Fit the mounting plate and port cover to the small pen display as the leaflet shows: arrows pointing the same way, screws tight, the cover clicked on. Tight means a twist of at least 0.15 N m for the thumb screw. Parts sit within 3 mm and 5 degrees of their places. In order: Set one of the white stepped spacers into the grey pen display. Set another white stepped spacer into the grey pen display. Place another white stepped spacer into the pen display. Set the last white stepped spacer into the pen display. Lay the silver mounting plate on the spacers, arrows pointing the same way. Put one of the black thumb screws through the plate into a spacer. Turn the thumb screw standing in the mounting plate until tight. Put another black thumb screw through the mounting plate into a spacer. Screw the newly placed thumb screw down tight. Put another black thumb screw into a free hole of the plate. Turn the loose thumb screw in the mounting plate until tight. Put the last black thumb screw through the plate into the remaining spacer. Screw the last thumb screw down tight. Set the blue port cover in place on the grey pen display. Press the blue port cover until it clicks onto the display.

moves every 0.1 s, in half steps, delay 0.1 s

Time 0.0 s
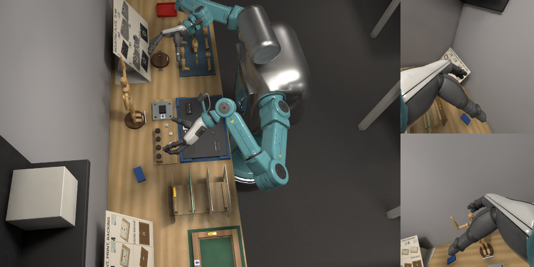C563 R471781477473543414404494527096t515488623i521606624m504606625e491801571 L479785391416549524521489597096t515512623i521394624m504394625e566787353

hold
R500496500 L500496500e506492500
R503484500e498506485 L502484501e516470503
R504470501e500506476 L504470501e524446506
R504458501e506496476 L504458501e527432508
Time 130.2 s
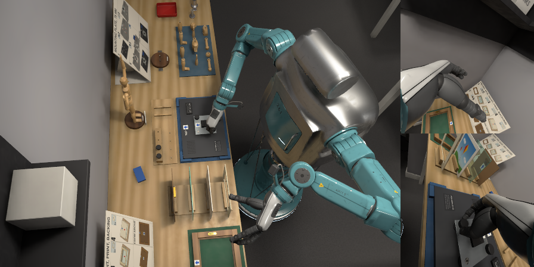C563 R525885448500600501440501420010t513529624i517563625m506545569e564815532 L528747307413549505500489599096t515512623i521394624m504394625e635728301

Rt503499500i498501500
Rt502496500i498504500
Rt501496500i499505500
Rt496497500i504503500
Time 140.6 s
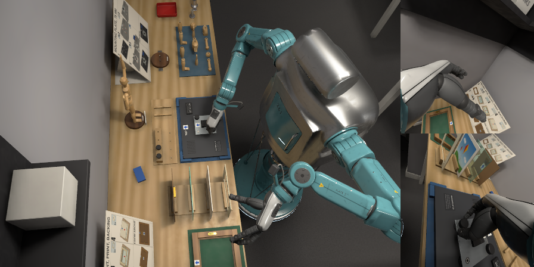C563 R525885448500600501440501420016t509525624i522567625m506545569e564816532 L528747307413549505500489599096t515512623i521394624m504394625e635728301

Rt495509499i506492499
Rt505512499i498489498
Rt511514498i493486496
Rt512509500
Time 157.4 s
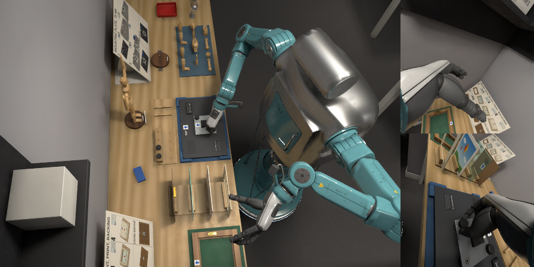C563 R525886448500600501440501420010t513529624i518563625m506545569e564816532 L528747307413549505500489599096t515512623i521394624m504394625e635728301

Rt503498500i498503500
Rt502496500i498505500
Rt500496500i500505500
Rt493498500i506502500
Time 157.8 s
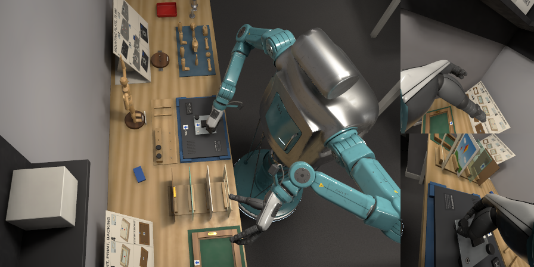C563 R525886448500600501440501420014t517526624i515566625m506545569e564816532 L528747307413549505500489599096t515512623i521394624m504394625e635728301

Rt487502500i512498500
Rt484506500i514494500
Rt489508500i510492500
Rt498510499i502491499
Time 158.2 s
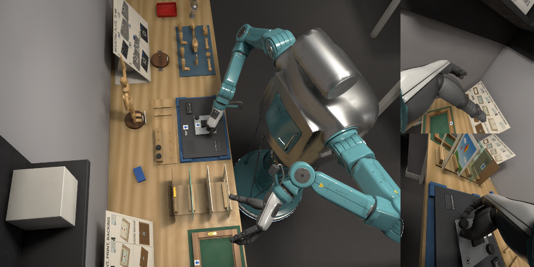C563 R525886448500600501440501420011t502528625i529564625m506545569e564816532 L528747307413549505500489599096t515512623i521394624m504394625e635728301

Rt507513499i495488497
Rt511514498i492486496
Rt512509499i494490497
hold
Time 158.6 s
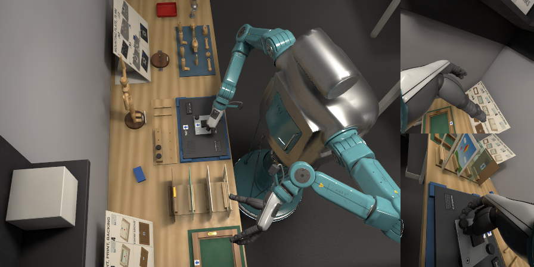C563 R525886448500600501440501420001t502535624i528558625m506545569e564816532 L528747307413549505500489599096t515512623i521394624m504394625e635728301

Rt513509498i495491496
Rt513510497i494491495
Rt513511496i493490495
Rt513512496i494489495
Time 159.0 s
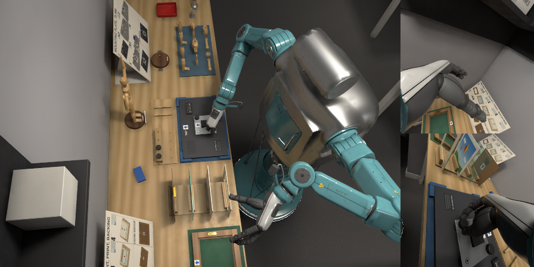C563 R525886448500600501440501420006t506531625i525560625m506545569e564816532 L528747307413549505500489599096t515512623i521394624m504394625e635728301

Rt512513495i495488495
Rt510515495i496487495
Rt508515495
Rt503499500i498502500
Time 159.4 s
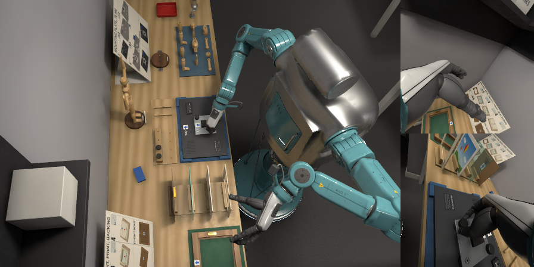C563 R525886448500600501440501420010t515529624i516563625m506545569e564816532 L527747307413549505500489599096t515512623i521394624m504394625e635728301

Rt501496499i499505500
Rt501496500
Rt496497500i504503500
Rt489500500i510499500
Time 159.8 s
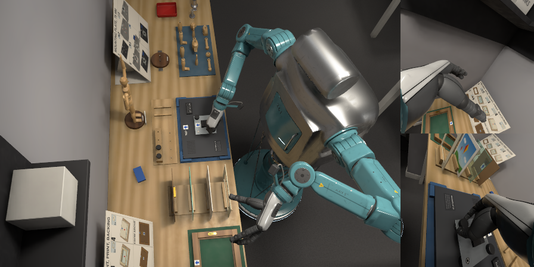C563 R525886448500600501440501420015t517525624i515567625m506545569e564816532 L528747307413549505500489599096t515512623i521394624m504394625e635728301

Rt484505500i514495500
Rt486508500i513493500
Rt495509500i506492500
Rt504512499i497489498
